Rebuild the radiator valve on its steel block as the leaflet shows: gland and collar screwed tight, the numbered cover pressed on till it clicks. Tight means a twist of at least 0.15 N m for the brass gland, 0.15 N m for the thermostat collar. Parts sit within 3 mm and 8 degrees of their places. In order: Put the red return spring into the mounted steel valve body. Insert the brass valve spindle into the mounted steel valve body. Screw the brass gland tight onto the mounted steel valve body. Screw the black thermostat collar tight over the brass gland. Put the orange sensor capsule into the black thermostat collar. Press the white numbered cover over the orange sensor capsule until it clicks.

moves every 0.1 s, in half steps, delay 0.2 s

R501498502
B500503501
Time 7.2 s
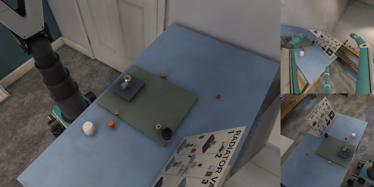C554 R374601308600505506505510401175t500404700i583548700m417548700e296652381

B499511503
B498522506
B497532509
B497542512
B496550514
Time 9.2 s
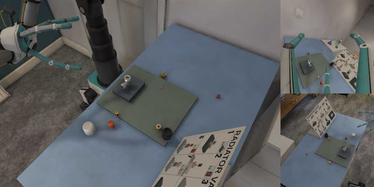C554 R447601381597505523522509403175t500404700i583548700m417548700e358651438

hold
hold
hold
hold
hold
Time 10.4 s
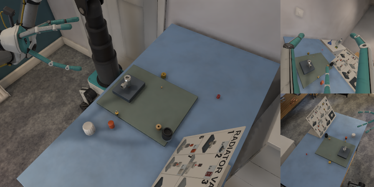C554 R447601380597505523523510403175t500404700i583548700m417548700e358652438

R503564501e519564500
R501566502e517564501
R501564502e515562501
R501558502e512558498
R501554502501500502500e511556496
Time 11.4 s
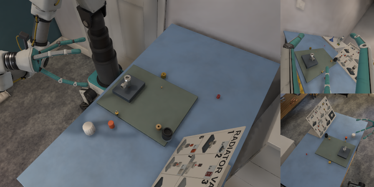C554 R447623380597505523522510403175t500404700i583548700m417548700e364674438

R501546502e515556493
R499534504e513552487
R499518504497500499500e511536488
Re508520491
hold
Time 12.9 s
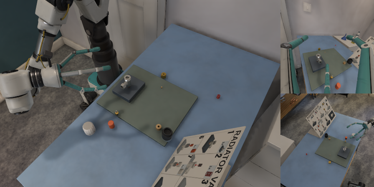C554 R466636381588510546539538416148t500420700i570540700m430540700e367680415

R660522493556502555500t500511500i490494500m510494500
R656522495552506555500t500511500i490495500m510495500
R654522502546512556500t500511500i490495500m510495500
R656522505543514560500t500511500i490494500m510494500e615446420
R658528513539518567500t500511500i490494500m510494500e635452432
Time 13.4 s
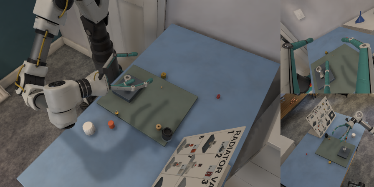C554 R498643380578519559521581446111t500439700i554531700m446531700e378663387

R661534521535522575500t500512500i490494500m510494500e658452442
R661542529522528585500t500512500i490494500m510494500e673442449
R659550536507532590500t500512500i490494500m510494500
R658554545479534589500t500512500i489494500m511494500
R656554552453534581500t500513500i489494500m511494500
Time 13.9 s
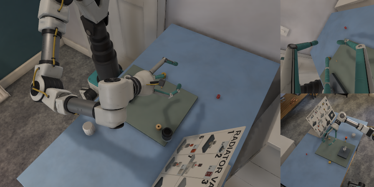C554 R528653382571540558473592471074t500458700i538522700m462522700e407652373

R655550554426528562500t500513500i489494500m511494500
R654548550408520541500t500506500i490494500m510494500
R642546535405510519500t500505500i495497500m505497500
R625544520411500504500t500503499i498499499m502499499
R589540508434496497500t500508498i494496498m506496498
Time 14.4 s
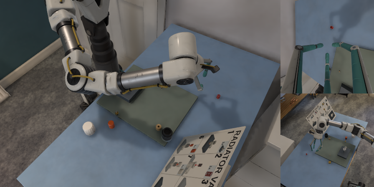C554 R556669388547584525426554460035t500477700i521512700m479512700e447634372

R556536503458494495500t500501500i499499500m501499500
R528524501479496494500t500498501
R513514502491498497500i502501501m498501501
R506504504
hold
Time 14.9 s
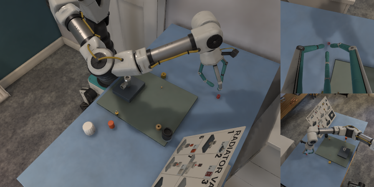C554 R574677386546588488425531441026t500481699i517510699m483510699e463628378

hold
hold
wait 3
R500496506
hold
hold
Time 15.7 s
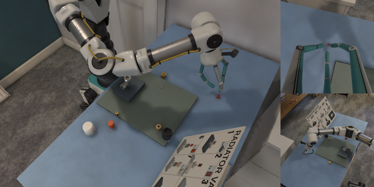C554 R575678386547587487426531440028t500480700i518510700m482510699e463628379

R499496504
hold
hold
R504504499503500509500
R510512492508500518500
R520524485513500532500
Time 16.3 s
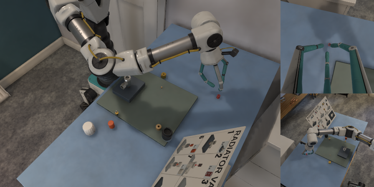C554 R575678386547588487426531440028t500480700i518510700m482510699e463628379

R526532483518500542500
R525534481517500545500
R522536484516500541500
R511536490512500530500
R505534496
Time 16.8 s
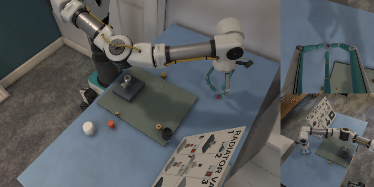C554 R577684384523597497420517443028t500480700i518510700m482510700e478622389

R497526499503500508500
R498516501
R498506501
hold
hold
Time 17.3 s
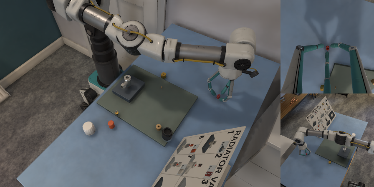C554 R577690383513599501419511443028t500480700i518510700m482510700e488617400

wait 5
R497496503
hold
hold
R497498503t500501500i499500500m501500500
Rt500506500i496498500m504498500
hold
Rt500506500i496498500m504498500
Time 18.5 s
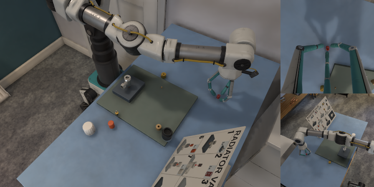C554 R577691383513599501419511443027t500480700i518510700m482510699e488617400

Rt500506500i496498500m504498500
Rt500506500i496498500m504498500
Rt500506500i496497500m504497500
Rt500506500i496497500m504497500
Rt500503499i496498499m503498499
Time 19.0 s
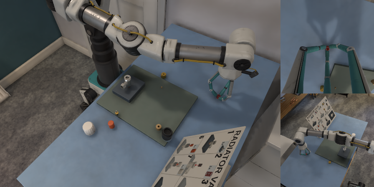C554 R577691383513599501419511443011t500490700i511507700m489507700e488617400

Rt500506497i491495496m509495496
Rt500508496i488493495m511494495
R497484503i489493495
R495466504m510495496
R484440503496502495500
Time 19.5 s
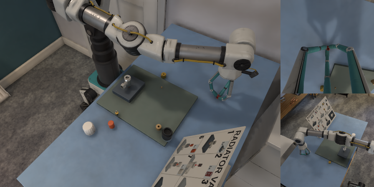C554 R577691383513599501419511443007t500493699i510506700m490505699e488617400

R465424508494502489500m510496496
R445414512492504482500e417502409
R423420515490504476500e389498394
R408428520489504472500e372496395
R392436525488504470500
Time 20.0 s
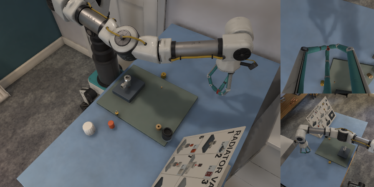C554 R574680383518598498419514444007t500493699i511506700m491506699e480617390

R372438528486506469500
R355438527486508471500
R341442527489508480500
R336446527495508491500
R335454525500508500500
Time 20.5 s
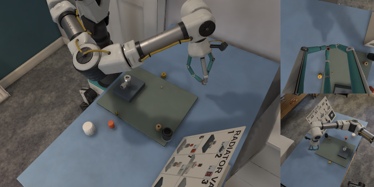C554 R554666385539591487421526445007t500493699i511506700m491506699e452617370

R335462525503510508500
R337468524508510518500e400474478
R339472522516510528500e408458484
R342476520523508539500e411448487
R344482518526508542500e406446491
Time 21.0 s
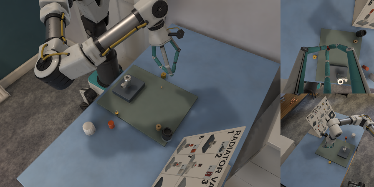C554 R520657390540590483418527449007t500493699i511506700m491506699e427614362

R352490517525506536500e405458498
R367496517520506529500e403478500
R398500515e419492504
R429502513508502510500
R461502509
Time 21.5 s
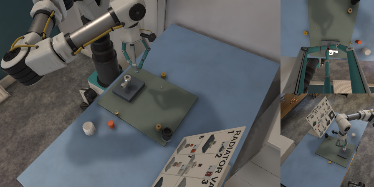C554 R487655394518598495411514457007t500493699i511506700m491506699e408605360

R481500506t500506498i488494495m509497497
hold
R497498503501500502500
hold
hold
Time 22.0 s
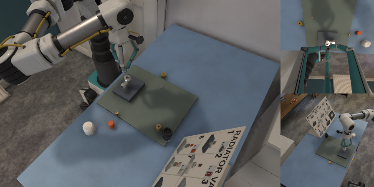C554 R477656396513599499410512458007t500493699i511507700m491506699e401605361

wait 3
R501498504
hold
hold
R501498502
hold
hold
R501500504
R502514506497500499500
R503530508496500499500
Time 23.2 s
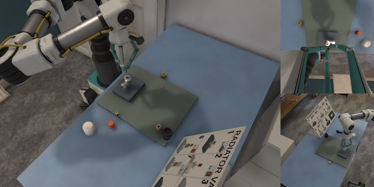C554 R477656396513599499410511458007t500493699i511507700m491506699e401605361

R503544508495500497500
R503552509493500498500
R503548508495500497500
R502540506t501505498i487493494m509497497
R501528504
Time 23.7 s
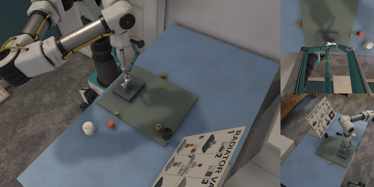C554 R478662396513599496410511458007t500493699i511507700m491506699e401607361

R499520503
hold
hold
hold
R501500504500498500500t501504499i490495497m507498498
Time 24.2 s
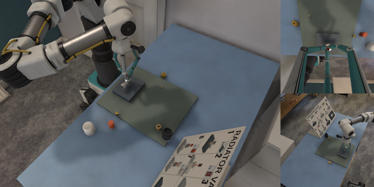C554 R478669396514599495410511457007t500493699i510506699m491506699e400609361

R501500504500496500500t500501499i497498499m502499499
Rt500499500i501500500m499500500
R499498503500494500500t500499500i501501500m499501500
R499496503500494500500t500498500i501501499m498501500
R498490501t500497500i501501499m497502500
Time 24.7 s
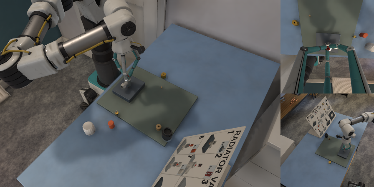C554 R478669396514599495411511456009t500492699i512507699m491506699e400609361

R494478494497502497500t500493500i504503500m494503501
R487468481494510494500t500490501i507504501m493504501
R474472454484530484500t500492500i505502500m495502500
R459486427479550475500i501500500m497501500
R450502405478570471500
